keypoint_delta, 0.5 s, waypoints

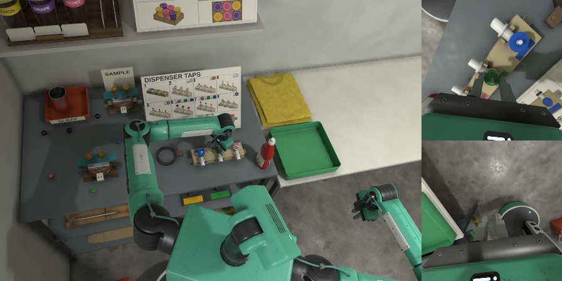R 726 1286 473, -1 100 0, 2 0 -100, 17. L 176 1381 807, 0 100 0, -62 0 78, 33. Base. Camera 1453, 8 85 52, 100 -10 0

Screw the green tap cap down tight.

R500500500500500500500500500 L500501501490500510510500487 B500500500
